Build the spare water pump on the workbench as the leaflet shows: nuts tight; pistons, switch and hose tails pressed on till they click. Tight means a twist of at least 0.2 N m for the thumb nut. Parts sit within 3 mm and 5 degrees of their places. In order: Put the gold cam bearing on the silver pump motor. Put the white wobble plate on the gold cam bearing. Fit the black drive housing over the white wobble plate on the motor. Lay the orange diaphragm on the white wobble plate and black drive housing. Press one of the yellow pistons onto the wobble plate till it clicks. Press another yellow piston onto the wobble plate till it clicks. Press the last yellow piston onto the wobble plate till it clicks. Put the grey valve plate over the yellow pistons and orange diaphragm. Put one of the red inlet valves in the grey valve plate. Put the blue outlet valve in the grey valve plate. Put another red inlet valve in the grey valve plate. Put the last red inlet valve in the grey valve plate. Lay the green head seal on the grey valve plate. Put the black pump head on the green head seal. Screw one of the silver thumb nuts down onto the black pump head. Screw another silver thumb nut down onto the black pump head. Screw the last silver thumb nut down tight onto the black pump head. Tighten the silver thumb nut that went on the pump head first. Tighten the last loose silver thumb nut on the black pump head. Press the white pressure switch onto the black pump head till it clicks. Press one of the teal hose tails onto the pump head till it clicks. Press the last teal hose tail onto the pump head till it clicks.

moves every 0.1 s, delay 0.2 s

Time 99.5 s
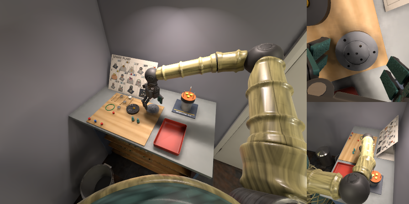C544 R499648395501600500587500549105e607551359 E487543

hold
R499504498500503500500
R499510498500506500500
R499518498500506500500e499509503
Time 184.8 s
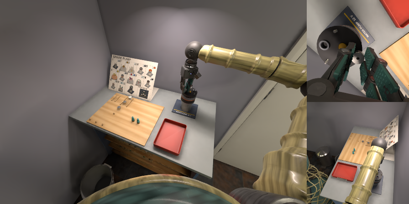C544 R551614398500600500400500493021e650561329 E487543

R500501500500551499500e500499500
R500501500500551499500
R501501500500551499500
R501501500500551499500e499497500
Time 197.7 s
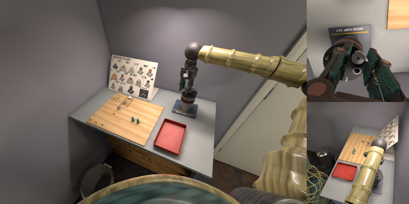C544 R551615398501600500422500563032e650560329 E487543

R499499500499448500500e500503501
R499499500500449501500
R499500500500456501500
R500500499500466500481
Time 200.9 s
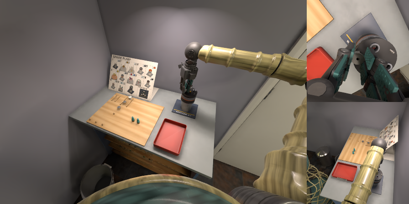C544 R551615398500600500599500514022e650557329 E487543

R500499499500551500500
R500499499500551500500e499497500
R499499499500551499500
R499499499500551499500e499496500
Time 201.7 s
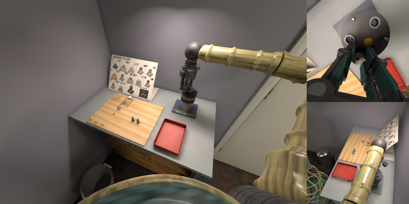C544 R551615398500600500518500402022e649554328 E487543

R499499499500509500500
R499500499
hold
hold
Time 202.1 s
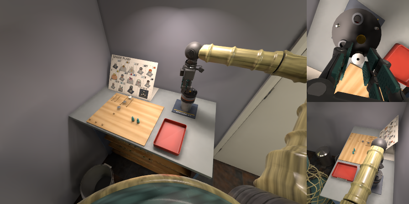C544 R551615398500600500484500401032e649553328 E487543

R499499500500498500500
R499499500500487500500
R499500499500473500500e500504501
R499500499500460500500
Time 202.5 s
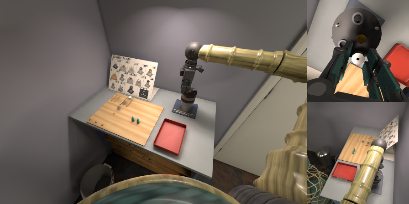C544 R551615398500600500487500401032e649553328 E487543

R500500500500453500500e500503501
R500499500500450500500
R499499499500449500500e500504501
R499499499500449500500
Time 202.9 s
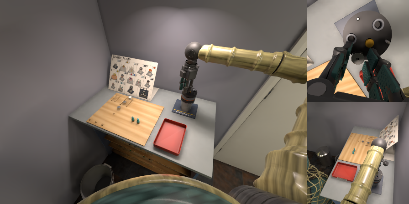C544 R551615398500600500547500412032e649555328 E487543

R500500500500449500500e500504501
R500500500500449500500
R499500500500449500500e501506501
R499499499500449500500
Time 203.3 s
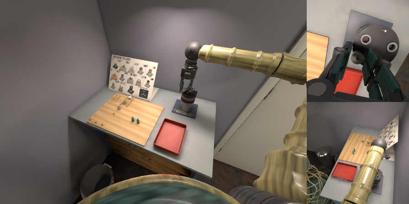C544 R551615398500600500595500468032e649556328 E487543

R500500499500449500500
R499499500500449500500e500504501
R499499500500450500500
R499500500500449500500
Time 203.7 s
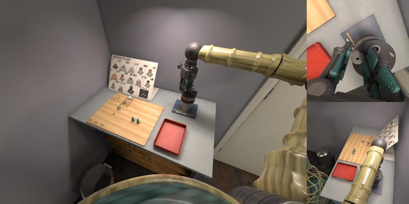C544 R551615398500600500590500543032e650557329 E487543

R500500500500449500500e501504500
R500500499500449500500
R499500499500449500500
R499499500500449500500e500503501
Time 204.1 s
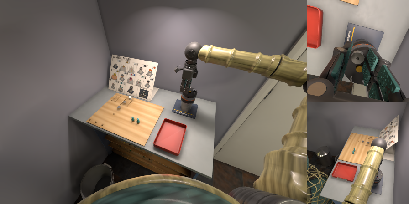C544 R551615398500600500535500594032e650559329 E487543

R499499500500449500500
R500500500500449500500
R500500499500449500500e501505500
R499500499500449500500
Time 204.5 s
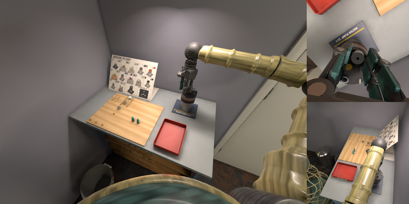C544 R551615398500600500460500592032e650560329 E487543

R499500500500449500500
R499499500500450500500e499501501
R499499499499449500500
R500500499499449500500e501504500
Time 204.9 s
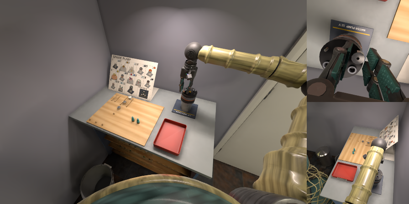C544 R551615398500600500408500539032e650561329 E487543

R500499500500450501500
R499500500500455501500
R499499499500465500481e500504501
R499500499500479500500
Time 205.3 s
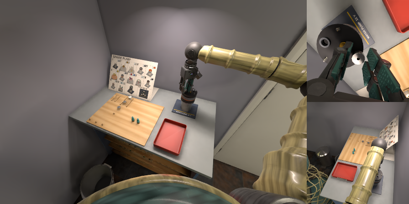C544 R551615398500600500406500466032e650562329 E487543

R500500500500491500500
hold
hold
hold
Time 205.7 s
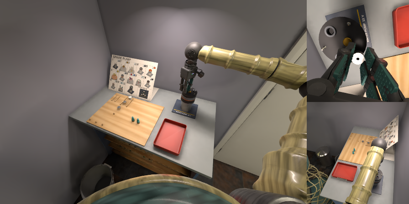C544 R551615398500600500419500441022e650563330 E487543

R499500500500514500500
R499500500500529500500
R499500500500541500500
R500500500500547499500e500499500
R500500500500550499500
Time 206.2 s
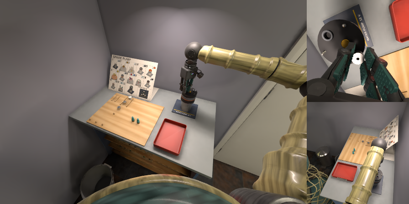C544 R551615398500600500408500460022e650562330 E487543

R500500500500551499500e500499500
R500500500500552499500
R500500500500551499500
R500500500500551499500e500499500
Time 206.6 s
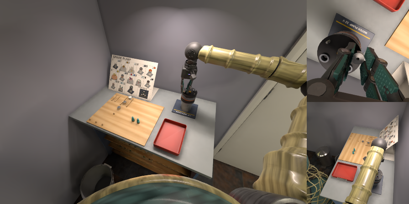C544 R551615398500600500405500531022e650562329 E487543

R500500500500551499500
R500500500500551499500
R500500500500551499500e499496500
R500500500500550499500
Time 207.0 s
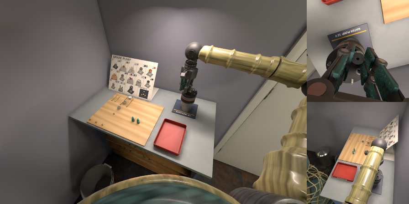C544 R551615398500600500453500588022e650561329 E487543

R500500500500551499500e499500501
R500500500500551499500
R500500500500551499500
R500500500500551499500e500498500
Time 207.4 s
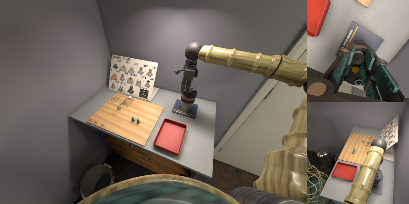C544 R551615398500600500527500596022e650559329 E487543

R500500500500551500500
R500500499500551500500
R500500499500551500500e499497500
R500500499500551499500
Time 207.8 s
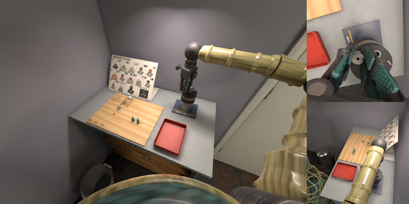C544 R551615398500600500586500550022e650558329 E487543

R500500499500551499500e499497500
R500500499500552500500
R500500499500552500500e499497500
R500500499500551499500
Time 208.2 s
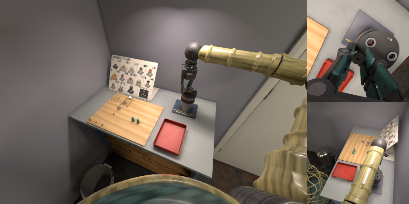C544 R551615398500600500597500477022e650557329 E487543

R500500499500551499500e499497500
R499500499500550500500
R499500499500550500500e499497500
R499500499500545500500
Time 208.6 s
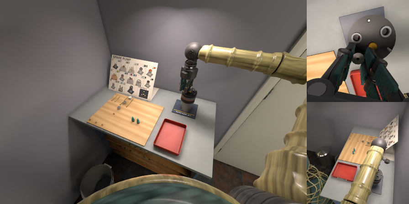C544 R551615398500600500553500415022e649555328 E487543

R499500499500535500510
R499500500500521500500e499500501
R499500500500509500500
hold
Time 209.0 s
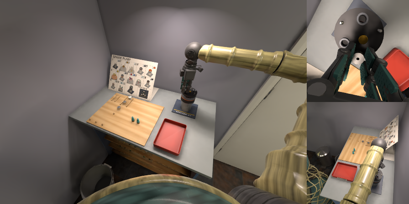C544 R551615398500600500491500400023e649553328 E487543

hold
hold
R500493499
R497488499500498500500
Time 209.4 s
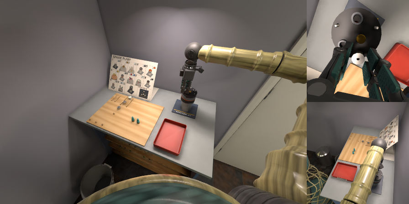C544 R551616398500600500483500401032e649554328 E487543

R484485500500493500500
R469486500500486500506e480491518
R454492500500475499500e471490526
R445501499500465500500e464492531
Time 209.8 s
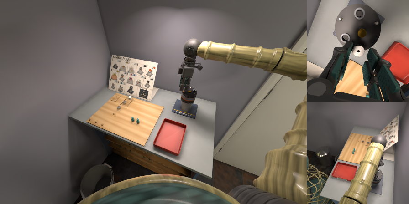C544 R547611398500600500490500400032e647552329 E487543

R444509499500462500500e463495531
R446514500500462500500e463499530
R447518500500459501500e462503529
R448519500500456501500e462506527
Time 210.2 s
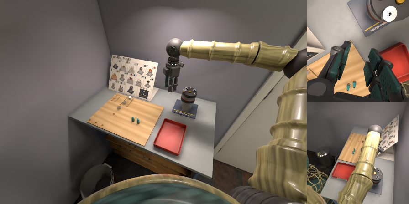C544 R525612398501600500540500408038e633548342 E487543

R450519499500454501500e463508525
R451518499500453501500e462509524
R452519500500453501500e460510523
R452519500501453501500e460511521
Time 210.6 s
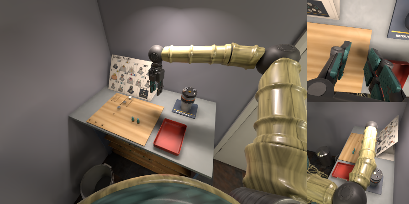C544 R503620398500600500588499452038e616550354 E487543

R452518500501454501500e458513520
R451518499500454501500e458512518
R449519500500453501500e456514517
R449519500501455500500e455514515
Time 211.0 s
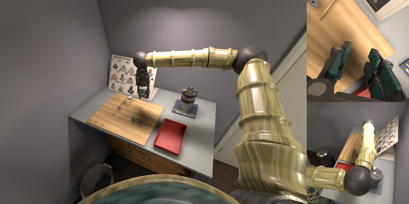C544 R482628398500600500598500520038e599555363 E487543

R449520500501457500500e454515513
R449520499500459500500e453515511
R452519499500465501500e454515509
R455516500500471501500e459513506
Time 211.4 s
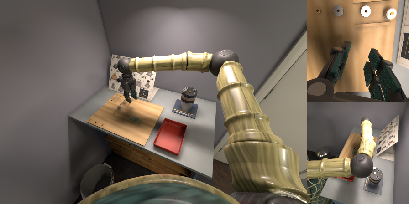C544 R460636398501600499564500577038e578560370 E487543

R463514500501478501500e465511504
R471511501501485501500e473508502
R480508500501491500500e481506501
R488504500501495500500
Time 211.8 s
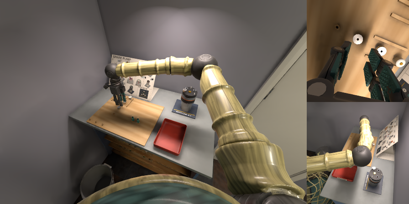C544 R442643398501600499529500596038e560566373 E487543

hold
hold
R500500500
hold
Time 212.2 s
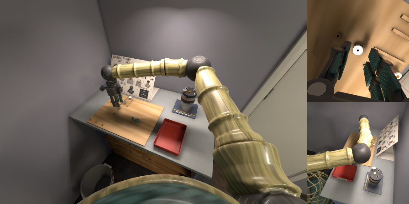C544 R437645398501600500522500598038e554568373 E487543

R500501500500499500497
R500505500500495500500
R499510500500491500500
R498517500500489500500e497512501
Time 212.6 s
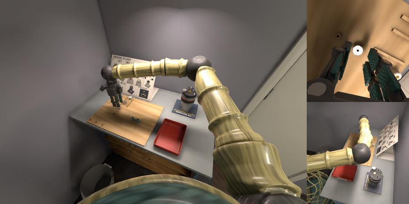C544 R437646398501600500521500598035e554568373 E487543

R498522500500489500500e498515501
R499519499500493500500
R500511499500497500500
hold
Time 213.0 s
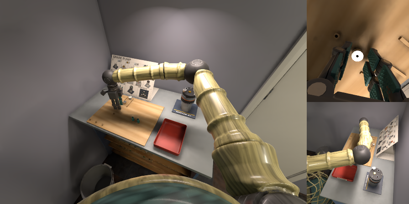C544 R437654398501600500505500600035e553573374 E487543

R500501500
R500500500500500500478
hold
hold
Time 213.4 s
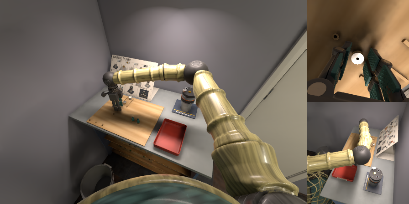C544 R437655398501600500504500600035e552574374 E487543

hold
R500500500
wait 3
R500494500
R500486500
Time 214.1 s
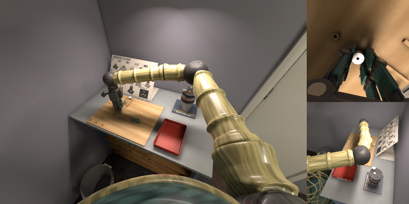C544 R437655398501600500504500600021e552574374 E487543

R501473499e505488499
R505463499500499500500e508485499
R522461499500494500500e524482498
R540465499500488500500e542481496
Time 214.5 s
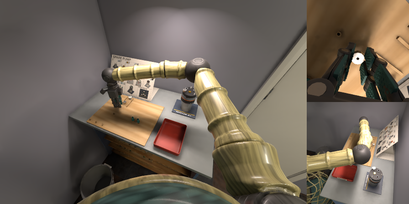C544 R437647398500600500504500600021e553571373 E487543

R552471498499483500500e552486494
R557476497499480500500e554490492
R557480497499477500500e556491489
R557481497499475499500e554493487
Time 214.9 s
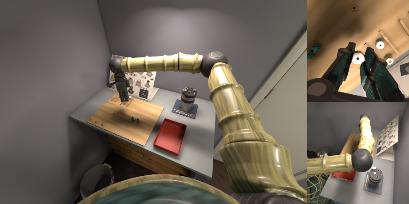C544 R455633397500600501485499599021e569563372 E487543

R558480497499473499500e555495484
R558480497499471499500e553496482
R558480497499470499500e551497480
R557480497499470500500e552498477
